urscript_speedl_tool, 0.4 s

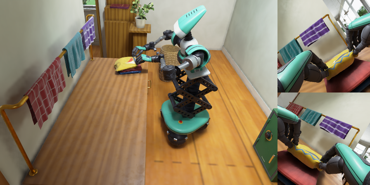R -24 843 1736, -59 70 -41, -64 -71 -30, 0, tips 15 38 125, 19 54 126, 5 53 127, -12 47 122, -28 50 109. L 7 844 1612, -70 71 10, 71 70 1, 1, tips 16 -37 125, 22 -53 126, 5 -53 126, -13 -47 122, -28 -49 109. Base. Camera 1737, 1 59 81, 100 -2 0

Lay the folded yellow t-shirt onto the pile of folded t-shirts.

speedl(in_tool([0.012, -0.051, 0.000, 0.00, 0.00, 0.00]), a=5) # right
rq_move(255) # right
set_thumb([0.000, 0.000, 0.000]) # right
set_index([0.000, 0.000, 0.000]) # right
set_middle([0.000, 0.000, 0.000]) # right
set_ring([0.000, 0.000, 0.000]) # right
set_little([0.000, 0.000, 0.000]) # right
speedl(in_tool([0.006, 0.051, -0.003, 0.00, 0.00, 0.00]), a=5) # left
rq_move(255) # left
set_thumb([0.000, 0.000, 0.000]) # left
set_index([0.000, 0.000, 0.000]) # left
set_middle([0.000, 0.000, 0.000]) # left
set_ring([0.000, 0.000, 0.000]) # left
set_little([0.000, 0.000, 0.000]) # left
set_base([0.000, 0.000, 0.000])
